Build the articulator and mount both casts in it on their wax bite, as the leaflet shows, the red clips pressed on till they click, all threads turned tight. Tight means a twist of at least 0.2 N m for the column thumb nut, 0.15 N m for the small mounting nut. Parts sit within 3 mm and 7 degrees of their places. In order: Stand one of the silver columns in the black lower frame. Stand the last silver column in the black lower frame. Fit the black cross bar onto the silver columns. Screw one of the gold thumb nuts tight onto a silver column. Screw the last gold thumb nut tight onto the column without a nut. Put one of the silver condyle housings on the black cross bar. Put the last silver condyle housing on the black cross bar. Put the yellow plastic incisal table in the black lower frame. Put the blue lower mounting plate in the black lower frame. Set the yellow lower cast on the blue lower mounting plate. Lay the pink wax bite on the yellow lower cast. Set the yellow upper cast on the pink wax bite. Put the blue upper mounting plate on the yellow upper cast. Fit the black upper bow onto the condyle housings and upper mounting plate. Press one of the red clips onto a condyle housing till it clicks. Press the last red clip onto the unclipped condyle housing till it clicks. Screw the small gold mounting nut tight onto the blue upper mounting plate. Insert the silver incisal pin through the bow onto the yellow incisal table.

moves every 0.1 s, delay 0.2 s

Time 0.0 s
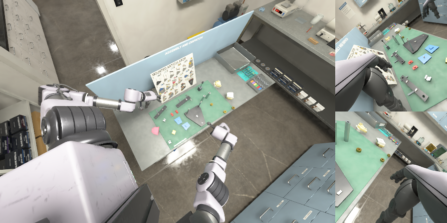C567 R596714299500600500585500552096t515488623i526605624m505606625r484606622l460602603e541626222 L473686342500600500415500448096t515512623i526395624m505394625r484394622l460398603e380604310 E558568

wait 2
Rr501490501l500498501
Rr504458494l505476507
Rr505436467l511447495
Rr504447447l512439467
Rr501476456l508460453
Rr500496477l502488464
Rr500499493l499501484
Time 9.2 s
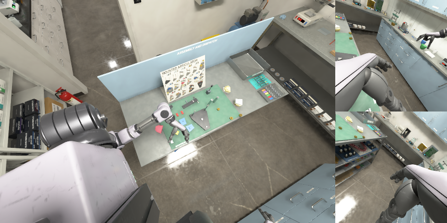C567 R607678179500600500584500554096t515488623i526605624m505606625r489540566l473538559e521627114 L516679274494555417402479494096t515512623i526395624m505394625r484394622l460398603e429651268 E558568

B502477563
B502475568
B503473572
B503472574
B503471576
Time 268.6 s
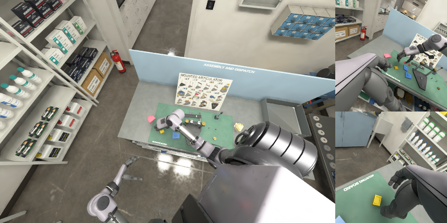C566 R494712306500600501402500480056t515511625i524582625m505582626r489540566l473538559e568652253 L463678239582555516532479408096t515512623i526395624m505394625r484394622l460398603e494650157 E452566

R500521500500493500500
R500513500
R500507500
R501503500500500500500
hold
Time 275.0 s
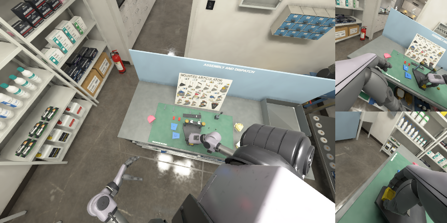C566 R552728282499600500401499516026t514526624i522567625m505567625r488543555l472540551e618629233 L463678239582555516532479408096t515512623i526395624m505394625r484394622l460398603e493650157 E452566

hold
R500501500
hold
hold
Rt503521494i499489497m500489496
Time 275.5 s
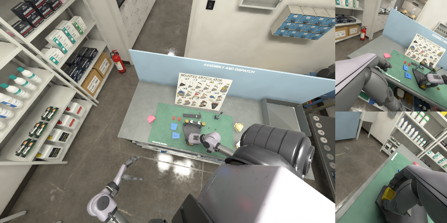C566 R552729282499600500401499516026t514526624i522567625m505567625r488543555l472540551e617630234 L463678239582555516532479408096t515512623i526395624m505394625r484394622l460398603e493650157 E452566

Rt501507499i500496499m500496499
Rt500499500i500501500m500501500
hold
Ri500501500m500501500
Rt500499500i500501500m500501500
Rt500497500i500503500m500503500
Rt500492500i501507500m500507500r500499503l500499502
Rt500491500i501507500m500507500r500499505l500499504
Rt501491500i500504500m500504500r500500506l500499505
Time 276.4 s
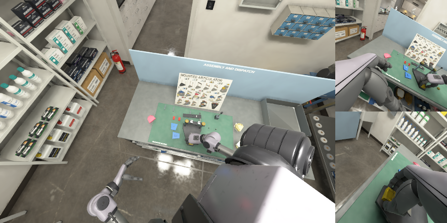C566 R552729282499600500401499516033t514523624i523571625m505571625r488543555l472540551e617630234 L463678239582555516532479408096t515512623i526395624m505394625r484394622l460398603e493650157 E452566

Rr500499506l500499505
Rt501500500i500499500r500499505l500499504
Rt500503500r500498504l500499504
hold
hold
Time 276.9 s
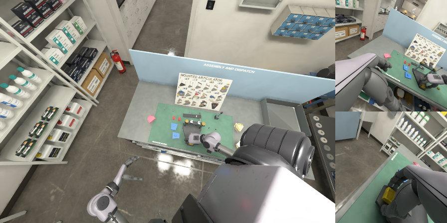C566 R552729282499600500401499516047t515514624i523576625m505576625r489541563l473538557e617630234 L463678239582555516532479408096t515512623i526395624m505394625r484394622l460398603e493650157 E452566

Rr500500501
Rt500501500
hold
Rt500502501
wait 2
R499495500500498500500t499499500i500502500m500502500
R498488500500494500500t499495500i500505500m500505500
R495480503500484500500t500491499i501509500m500508500
R490475506500474501500t500491499i501508500m500508500
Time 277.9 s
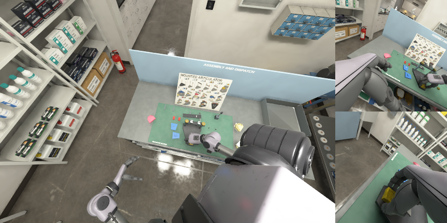C566 R552729282499600500401499516043t515518625i523576625m505576625r489540566l473538559e618630234 L463678239582555516532479408096t515512623i526395624m505394625r484394622l460398603e493650157 E452566

R481476512500464501500
R473481515500457501500t500497500
R469489517499453500500
R469495517499452500500
R467501518499451500500
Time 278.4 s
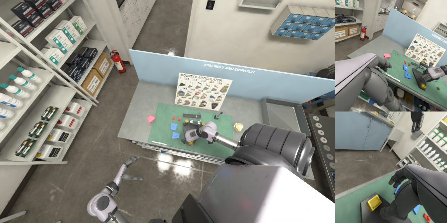C566 R544718286498600500406499465063t515508624i524585625m505586625r489540566l473538559e618632248 L463678239582555516532479408096t515512623i526395624m505394625r484394622l460398603e493650157 E452566

R466506518499452500500
R470513515499457499500
R475518512499463499500
R484520507499473499500
R492518503499483500500
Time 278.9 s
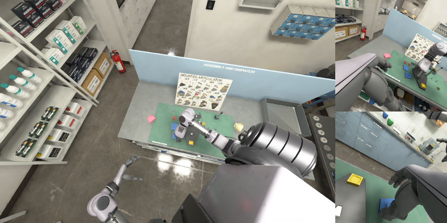C566 R529720295499600499463498407063t515508624i524585625m505586625r489540566l473538559e585649261 L463678239582555516532479408096t515512623i526395624m505394625r484394622l460398603e494650157 E452566

R497514500500491500500
R499508500
hold
hold
R500500500
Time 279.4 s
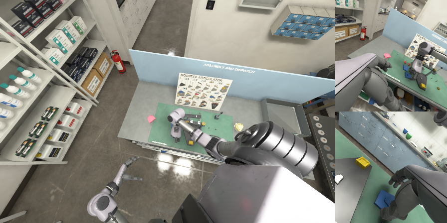C566 R524727296499600497491497400063t515508624i524585625m505586625r489540566l473538559e568651264 L463678239582555516532479408096t515512623i526395624m505394625r484394622l460398603e493650157 E452566

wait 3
R500505500
R500510500
R500511500
R499508500
R500507500
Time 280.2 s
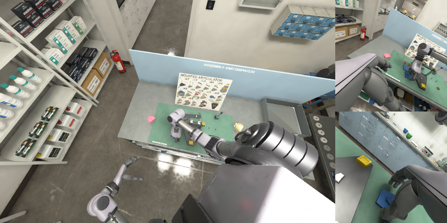C566 R525730297500600498490498400063t515508624i524585625m505586625r489540566l473538559e567651264 L463678239582555516532479408096t515512623i526395624m505394625r484394622l460398603e493650157 E452566

R500507500
R500505500
hold
R500502499
hold
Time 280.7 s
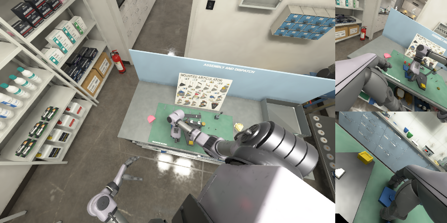C566 R525733297499600498490498400063t515508624i524585625m505586625r489540566l473538559e565651265 L463678239582555516532479408096t515512623i526395624m505394625r484394622l460398603e493650157 E452566

hold
Rt500504500i500496500m500496500
Rt500506500i500495500m500495500
Ri500495500m500495500
Ri500495500m500495500
Ri500495500m500495500
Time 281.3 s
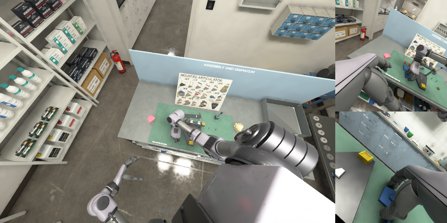C566 R525733297499600499490499400058t515509624i524582625m505582625r489540566l473538559e565651265 L463678239582555516532479408096t515512623i526395624m505394625r484394622l460398603e493650157 E452566

Rt500505500i500495500m500495500
Ri500495500m500495500
Rt500506500i500495500m500495500
Ri500495500m500495500
Ri500495500m500495500
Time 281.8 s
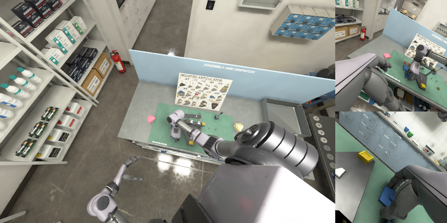C566 R525733297499600499490499400051t515509624i523574625m505575625r489540566l473538559e565651265 L463678239582555516532479408096t515512623i526395624m505394625r484394622l460398603e493650157 E452566

Rt500501500i500495500m500495500
Ri500495500m500495500
Ri500495500m500500499
Ri500495500
Rt500503500i500499500m500499500
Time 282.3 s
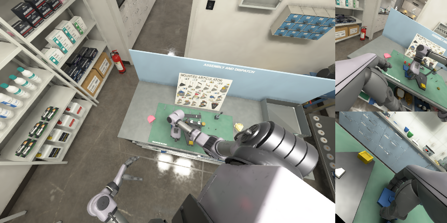C566 R524733297499600498490498400045t515508624i522567625m505569626r489540566l473538559e565651265 L463678239582555516532479408096t515512623i526395624m505394625r484394622l460398603e493650157 E452566

Rt500509500i500497499m500496500r500500499l500500499
Rt500515499i500495498m500493498r500500497l500500497
Rt501519499i499493498m500492498
Rr500500497
Rt501518498i499493498m500493498r500500497l500500498
Rl500500498
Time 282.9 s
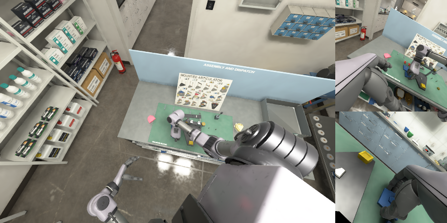C566 R525733297500600499490499400042t515509624i522565625m505567625r489540563l473538557e565651265 L463678239582555516532479408096t515512623i526395624m505394625r484394622l460398603e493650157 E452566

Rr500500497l500500498
Rr500500497l500500498
R500498498499501500500
R500493498499502500500r500501497l500501498
R501484499499506500500t500515499i500494499m500494498l500501498
R502474501500512500500t500513499i500495499m500495498
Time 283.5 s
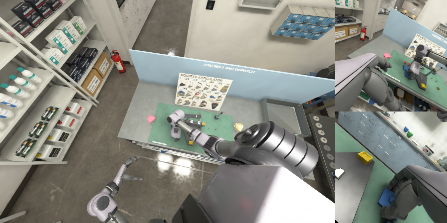C566 R524733297499600498489498401041t515510624i522565625m505567625r489540558l473538554e566651265 L463678239582555516532479408096t515512623i526395624m505394625r484394622l460398603e493650157 E452566

R505464502500522500500t501514499m500494498r500501499l500501498
R509456501500532500500t501515499i500494498m500493498r500502499
R516454501500539500500t501517499i499493498m500492498l500501499
R525458500499543501500m500492497
R534470500499545501500
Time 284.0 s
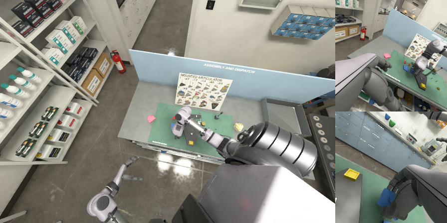C566 R526718297499600499460499408042t515510624i522565625m505568625r488542556l472539551e583649263 L463678239582555516532479408096t515512623i526395624m505394625r484394622l460398603e493650157 E452566

R543484501499547501500
R542504501499546502500
R540522501500546502500
R531535501501541501500
R519540500501533501500
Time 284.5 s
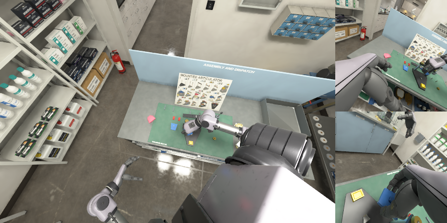C566 R544706298499600499407499464041t515510625i522565625m505568625r488543556l472540551e625626265 L463678239582555516532479408096t515512623i526395624m505394625r484394622l460398603e493650157 E452566

R509535501501523500500
R504527500501515500500
R502518500501508500500
R500510500
R500505501t502512499i500495499m500494498
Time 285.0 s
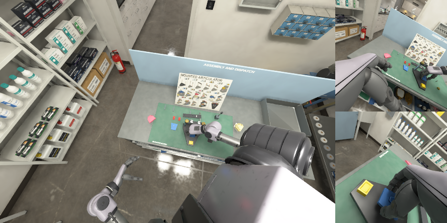C566 R553724298497600500401497516041t515510625i522565625m505568625r488543556l472540551e624628250 L463678239582555516532479408096t515512623i526395624m505394625r484394622l460398603e493650157 E452566

hold
hold
Rt500513499
hold
R500501500501499499500
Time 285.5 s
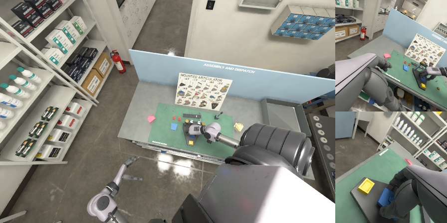C566 R553726298497600500402497517042t516510625i522566625m505568625r488543556l472540551e622629248 L463678239582555516532479408096t515512623i526395624m505394625r484394622l460398603e493650157 E452566

R499503500501498498500
R498504500501498499500
R499505500
R500505500
R500504500
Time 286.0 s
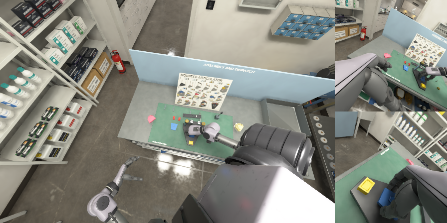C566 R552727298499600502401498515042t516510625i522566625m505568625r488543556l472540551e621630248 L463678239582555516532479408096t515512623i526395624m505394625r484394622l460398603e493650157 E452566

R500503500
R500503500
R500502500
R500501500
hold
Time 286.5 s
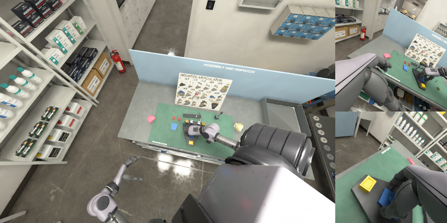C566 R552729298499600502401499515042t516510625i522566625m505568625r488543556l472540551e619631248 L463678239582555516532479408096t515512623i526395624m505394625r484394622l460398603e493650157 E452566

R500501500
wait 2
R500500500500499500500t500510500i500495499m500495499
Rt500503500i500498500m500498500
Rt500499500i500501500m500501500
hold
Ri500501500
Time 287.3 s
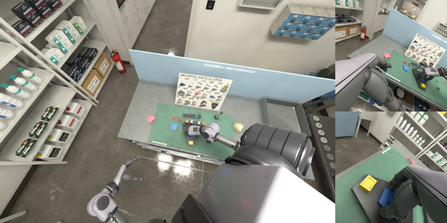C566 R552729298499600502401499514042t515510625i522566625m505568626r488543556l472540551e619631248 L463678239582555516532479408096t515512623i526395624m505394625r484394622l460398603e493650157 E452566

Rt500499500i500501500m500501500
Rt500497500i500503500m500503500
Rt500494500i501509500m500509500r500499503l500499502
Rt500493500i501515500m500514500r500499505l501498505
Rt500492500i502518500m500515500r500499505l501498507
Rt500496500m500511500r500499506
Rt500499500r500499505l500500504
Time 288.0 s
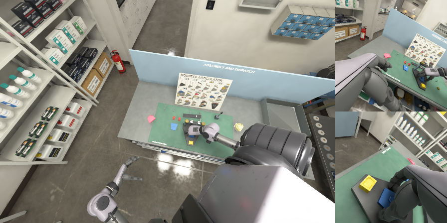C566 R552729298499600502401499514062t515502625i523578626m505580626r488542559l473538554e619631248 L463678239582555516532479408096t515512623i526395624m505394625r484394622l460398603e493650157 E452566

Rt500502500r500499504l500500502
Rt500503500
Rt500503500r500499501
Rt500503500
Rt500503500
Rt500503500
R500499500
R500496500
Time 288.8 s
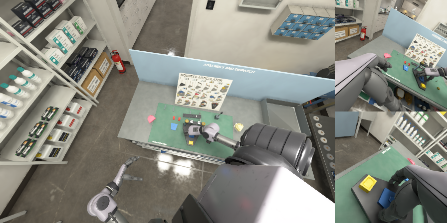C566 R552729298499600502401499514070t515503625i524588626m505588626r489540566l473538559e619631248 L463678239582555516532479408096t515512623i526395624m505394625r484394622l460398603e493650157 E452566

R500491500
R500481500
R500470500
R501459500
R500452500
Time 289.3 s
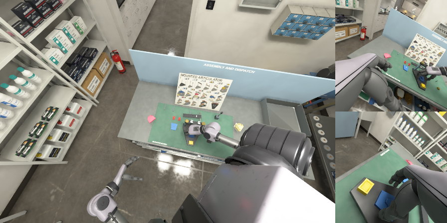C566 R552723298499600502401499514068t515505625i524588626m505588626r489540566l473538559e622629248 L463678239582555516532479408096t515512623i526395624m505394625r484394622l460398603e493650157 E452566

R500462500
R499476500
R499490500
hold
hold
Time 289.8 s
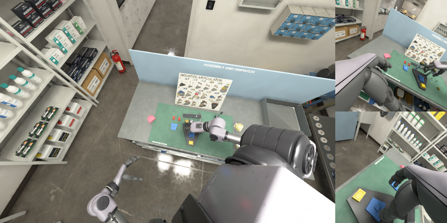C566 R552705298499600502401499514068t515505625i524588626m505588626r489540566l473538559e633618253 L463678239582555516532479408096t515512623i526395624m505394625r484394622l460398603e493650157 E452566

B500501499
B497505490
R500500500 B491512473
B484520454
B480527442
B479529437
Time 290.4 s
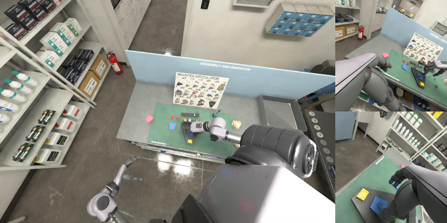C566 R550705297499600502402499518068t515505625i524588626m505588626r489540566l473538559e629617252 L459678242583555512528479406096t515512623i526395624m505394625r484394622l460398603e487650159 E452566

B480528440
B483522451
B489514469
hold
hold
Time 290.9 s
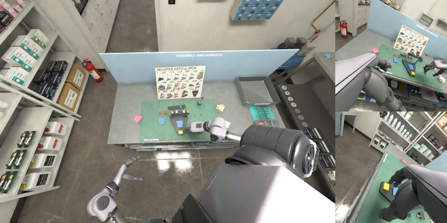C566 R547707297499600501401499515068t515505625i524588626m505588626r489540566l473538559e627619255 L458680239582555515531479407096t515512623i526395624m505394625r484394622l460398603e488652158 E452566

hold
hold
hold
hold
R502496502500501499500t500497500i500503500m500503500
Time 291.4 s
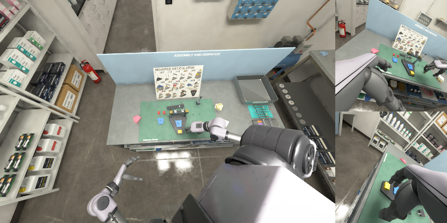C566 R545705297499600502401499514068t515505625i524588626m505588626r489540566l473538559e626617252 L456678238582555516532479408096t515512623i526395624m505394625r484394622l460398603e486650155 E452566

R505491505500503498500t500494500i501507500m500507500
R512490512499507497500t500493500i501507500
R521493521498511494500
R531496531497517491500
R536499537496523488500
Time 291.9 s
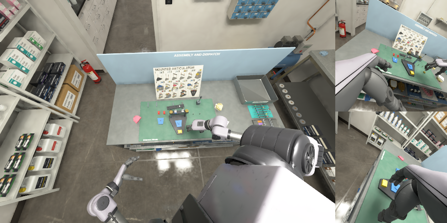C566 R549702300502600500402502521081t515499625i525595626m505595626r489540566l473538559e628614255 L456678238582555516532479408096t515512623i526395624m505394625r484394622l460398603e486650155 E452566

R539501540494528487500
R540502542493531488500
R542503544492534489500
R543504542493536492500
R543505541495537496500
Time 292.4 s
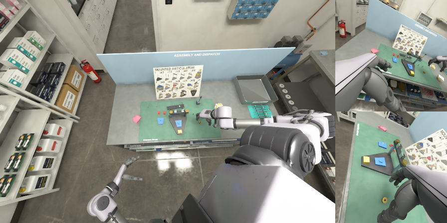C566 R566702317518597486420523556083t515498625i525595626m505595626r489540566l473538559e633599278 L456678238582555516532479408096t515512623i526395624m505394625r484394622l460398603e486650155 E452566

R544505541498537498500
R544506540502537500500
R544507539506537502500
R544510538510536502500
R543513537513535501500
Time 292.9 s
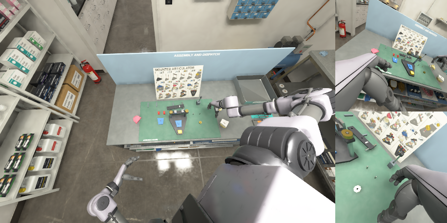C566 R590705340507595470477531592083t515498625i525596626m505595626r489540566l473538559e629587295 L456678238582555516532479408096t515512623i526395624m505394625r484394622l460398603e486650155 E452566

R540517534514532499500
R538522532515529497500
R530527527513524497500
R521530518510518497500
R511528510507512497500
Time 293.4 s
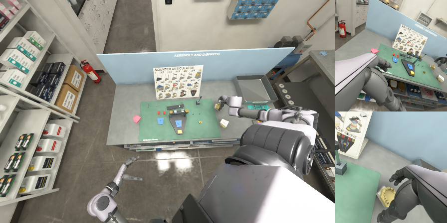C566 R611713360495600492532510594083t515498625i525596626m505595626r489540566l473538559e628604284 L456678238582555516532479408096t515512623i526395624m505394625r484394622l460398603e486650155 E452566

R504523503504507497500
R500516500
R499509500
R499504500501500500500
hold
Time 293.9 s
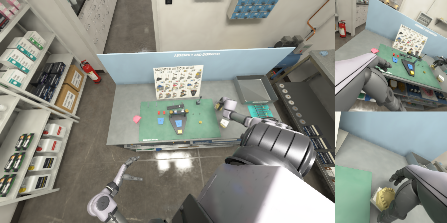C566 R616724364498600500547501588083t515498625i525596626m505595626r489540566l473538559e616623279 L456678238582555516532479408096t515512623i526395624m505394625r484394622l460398603e486650155 E452566

hold
hold
R500504500t500503500i500498500m500497500
R500509500t500506500i499494500m500494500
R500511499t500509500i499491500m500491500
R499509499t500511500i499489500m500489500
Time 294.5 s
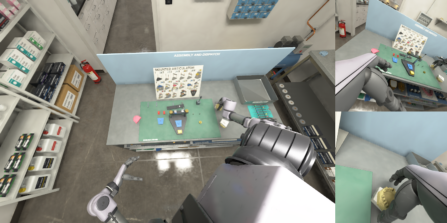C566 R616725364498600501547500589082t515498625i525595626m505595626r489540566l473538559e614625279 L456678238582555516532479408096t515512623i526395624m505394625r484394622l460398603e486650155 E452566

R500507500501500499500t500511500i499489500m500489500
R500506500t500506500i500495500m500500499
Rt500504500i500500499m500498499
R500502500t501517499i500496500m500492498r500500498l500500498
Rt502529495i499488499m500484497r500500497
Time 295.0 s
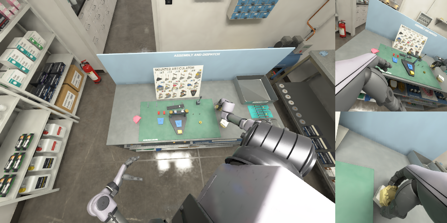C566 R616729364498600502546499589057t515511625i524582626m505583626r489540566l473538559e610629279 L456678238582555516532479408096t515512623i526395624m505394625r484394622l460398603e486650155 E452566

Rt502530494i499487499m500484497l500500497
Rt502535491i499482497m500477495r500500497
Rr500500497l500500498
Rl500500498
Rt502533491i499485497m500480495r500500497l500500498
